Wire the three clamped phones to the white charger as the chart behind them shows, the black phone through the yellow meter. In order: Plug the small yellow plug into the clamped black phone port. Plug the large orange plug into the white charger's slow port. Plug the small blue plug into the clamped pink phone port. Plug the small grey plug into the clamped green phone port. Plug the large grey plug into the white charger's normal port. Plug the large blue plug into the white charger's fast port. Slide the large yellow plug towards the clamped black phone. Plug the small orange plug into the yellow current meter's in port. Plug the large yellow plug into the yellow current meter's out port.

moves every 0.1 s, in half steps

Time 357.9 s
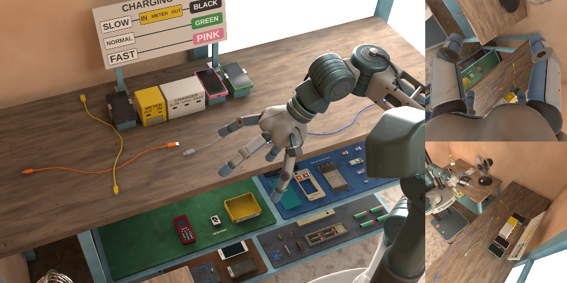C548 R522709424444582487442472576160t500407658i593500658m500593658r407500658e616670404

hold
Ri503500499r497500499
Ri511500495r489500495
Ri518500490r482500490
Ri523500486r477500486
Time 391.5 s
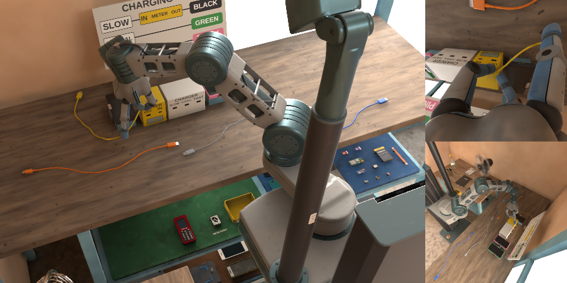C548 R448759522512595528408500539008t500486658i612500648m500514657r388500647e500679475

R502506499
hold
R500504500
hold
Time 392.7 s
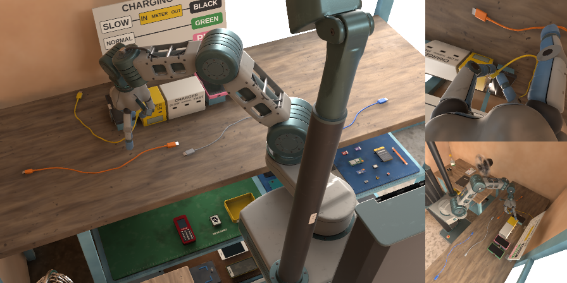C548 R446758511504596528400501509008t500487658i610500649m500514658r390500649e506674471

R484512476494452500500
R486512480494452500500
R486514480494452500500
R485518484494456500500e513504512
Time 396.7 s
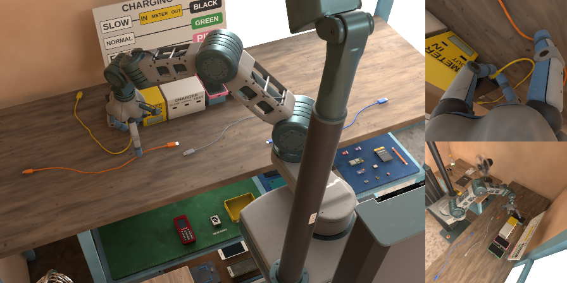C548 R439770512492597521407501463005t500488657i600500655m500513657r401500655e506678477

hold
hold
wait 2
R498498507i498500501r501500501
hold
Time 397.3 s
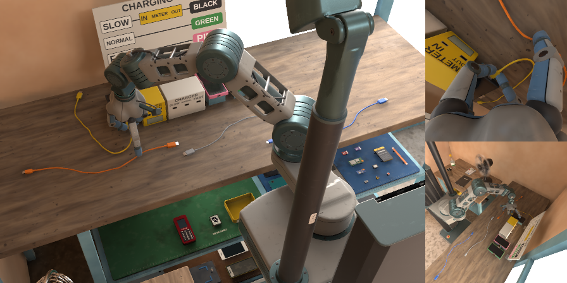C548 R439770512492597521407500463005t500488657i599500655m500513657r402500655e506678477

R497498510
R498498512
R498498512
hold
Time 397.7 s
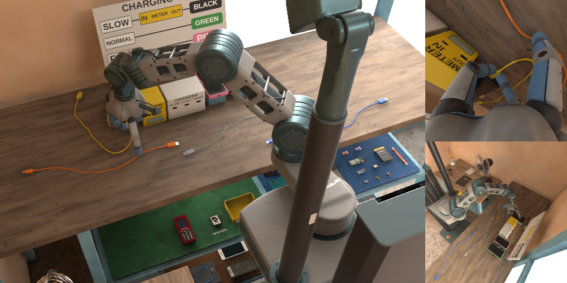C548 R438770512492598521407501462005t500488657i597500656m500513657r403500656e506678477

hold
R496498512
R497498514
R496498517
R497498519
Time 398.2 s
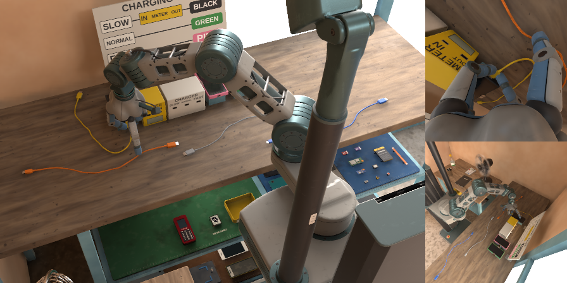C548 R438770512492598520407501462005t500488657i597500656m500513657r403500656e506679477

R495498519
R495498521
R495500519
R495500521
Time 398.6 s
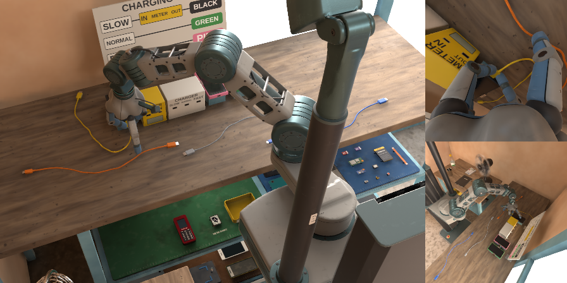C548 R438770513492598520408501462005t500488657i597500656m500513657r403500656e505679478

R495500521t500524484m500465473
R495500521
hold
R498500512
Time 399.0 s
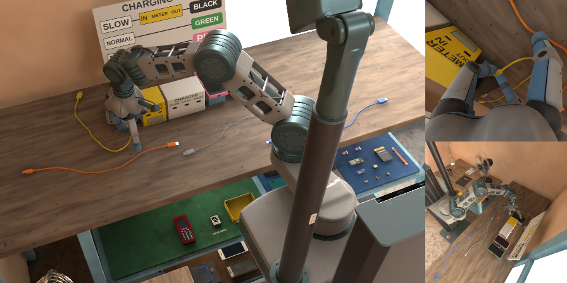C548 R437770515492598521407501462005t500489656i597500656m500513657r403500656e505680478

hold
hold
hold
hold
R500500504
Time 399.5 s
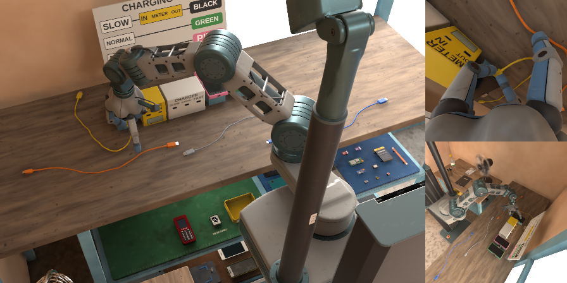C548 R438770515492598521407501462005t500489656i597500656m500513657r403500656e505679478

R502500499t500517490m500472481
R501500497t500506497m500490495
R499500498t500499500m500501500
Rt500497500m500502500
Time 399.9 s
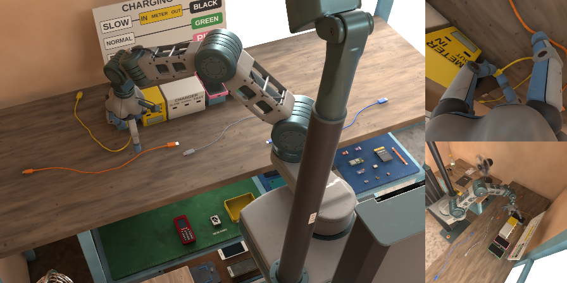C548 R438769514492597521407500463008t500487657i597500656m500514657r403500656e505679478

hold
hold
hold
hold
R502480493t500501499
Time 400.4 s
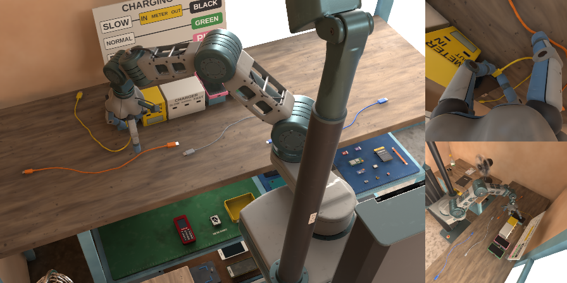C548 R438769514492597521407500463012t500485656i597500656m500516657r403500656e505679478

R507460484497500499500t500495500i503500498m500506500r497500498
R515440466497504499500t500493500i514500492r486500492
R525436456496516501500t500493501i515500491r482500489
R531452458492538507500i519500488m500503500r484500490
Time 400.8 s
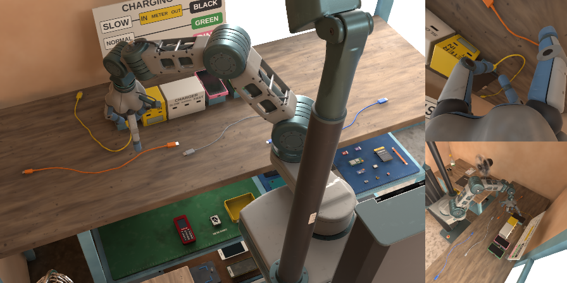C548 R441758507492598520405498470023t500479657i609500649m500521657r390500648e510673475

R534474471485556512500i515500490r489500492
R534490482484566513500t500499501i511500491r492500494
R534492482482568514500r494500495
R535492480484570513500i503500497r495500497
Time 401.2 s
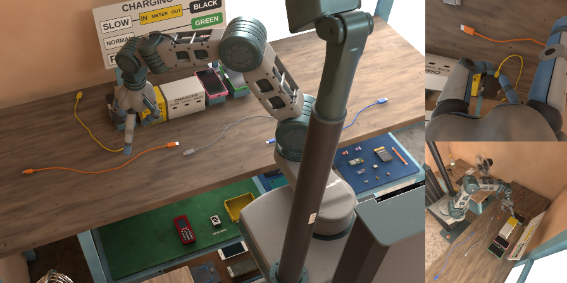C548 R447755503490599514401489511026t500477657i622500640m500522657r381500642e519668475

R536494482483570511500r496500497
R534502482485568506500r497500498
R534508482486568501500
R533514480488570496500e512500502
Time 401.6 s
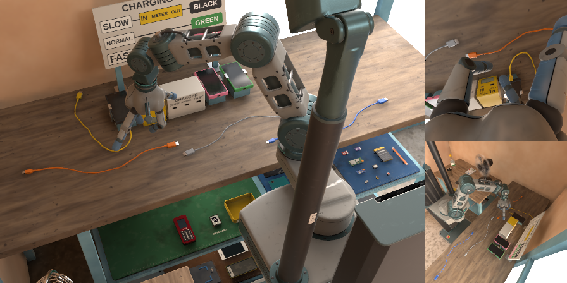C548 R455756498491599508423488563026t500477658i624500639m500522657r376500638e525665475

R533516480487570494500
R532518483489568494500
R530520484489566494500
R528522489489556494500
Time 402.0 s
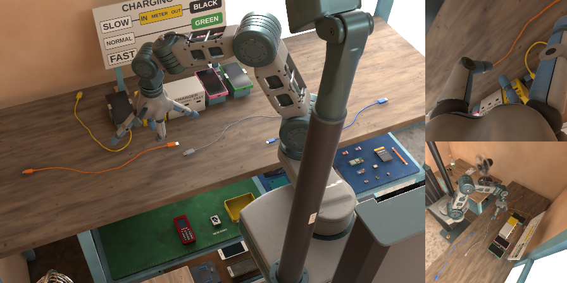C548 R462760494498600503462497592026t500477658i624500639m500522657r376500638e526665475

R526526496491542495500
R520530507495524498500
R513528510
R506518509500502500500
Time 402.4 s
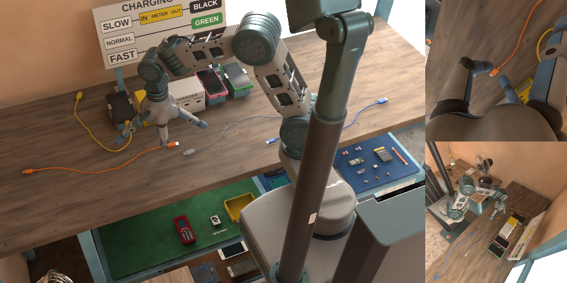C548 R465765496500600500476500597026t500477658i624500639m500522657r376500638e526666477

R503506503
hold
hold
hold
R505512507
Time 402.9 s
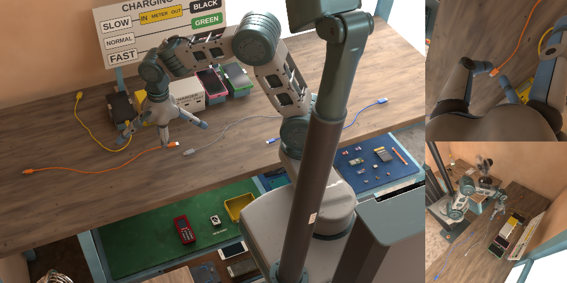C548 R466766496500600500476500597026t500477658i624500639m500522657r376500638e526666477

R510524515
R515534522500498500500
R517534521
R516536517
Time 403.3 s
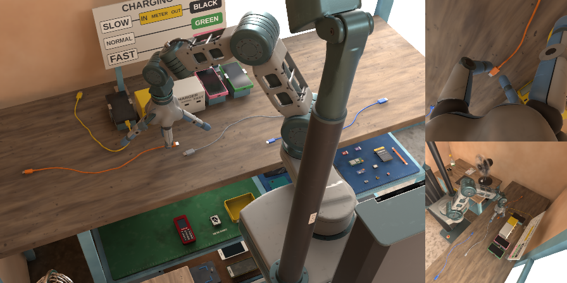C548 R468772499500600500475500597026t500477658i624500639m500522657r376500638e525667480

R512534515
R509530512
R505522507
R503512501
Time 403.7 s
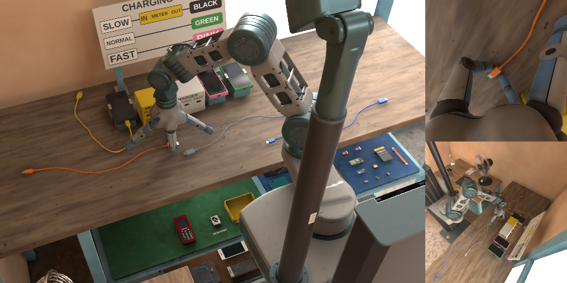C548 R470778502500600500475500597026t500477658i624500639m500522657r376500638e524669482

hold
R500502500
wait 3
Rt500505500m500496500
hold
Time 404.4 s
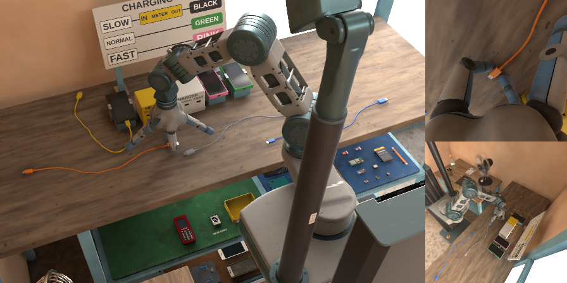C548 R470778502500600500475500597022t500480658i624500639m500521657r376500638e524669482

Rt500505500m500496500
Rt500505500m500496500
Rt500505500m500496500
Rt500505500m500496500
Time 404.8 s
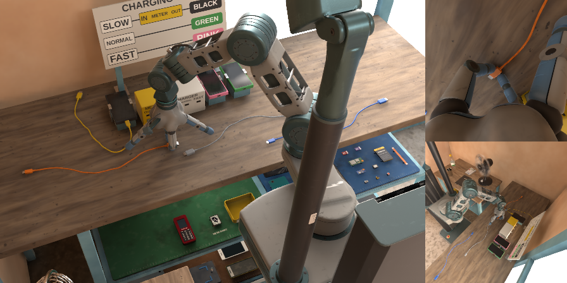C548 R470778502500600500475500597013t500485658i624500639m500517658r376500638e524669482

Rt500501499m500499499
Rt500503499i499500501m500496499r501500501
Ri498500502m500496498r502500502
Ri497500502r503500503
Ri498500502
Ri498500502r502500502
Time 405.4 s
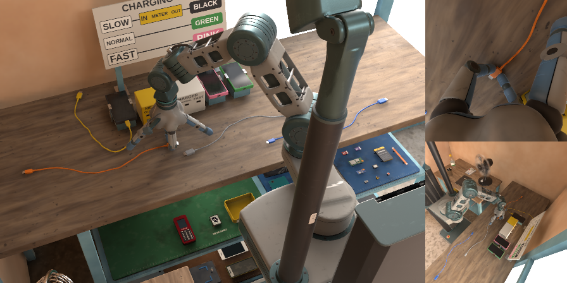C548 R470778502500600500475500597012t500486658i621500641m500516658r379500641e524669482

Ri496500503
Ri498500502
R500492500t500504498i498500502m500494498r501500501
R498476501i496500503r502500502
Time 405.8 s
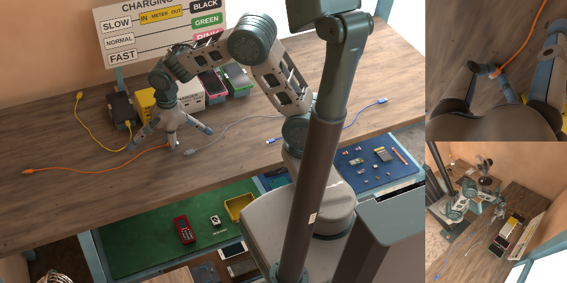C548 R470777502500600500475500597011t500486658i618500643m500516658r380500642e524669482

R489460500503490497500i497500502m500493497r503500503
R472454500506472489500t500504498
R455454501509460484500i496500503r502500502
R449458501510454481500i494500504
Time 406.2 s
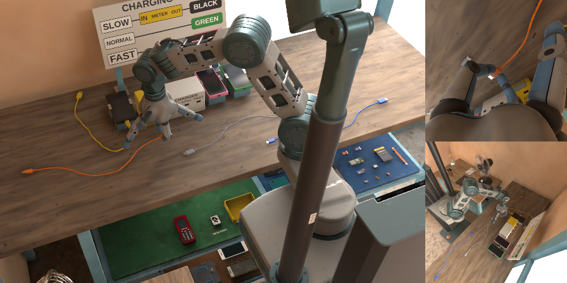C548 R464768502507600505456499590011t500486657i614500646m500516658r383500644e521669479

R451460507510452481500
R451464513512452482500
R452466521515454483500
R455466527517454484500
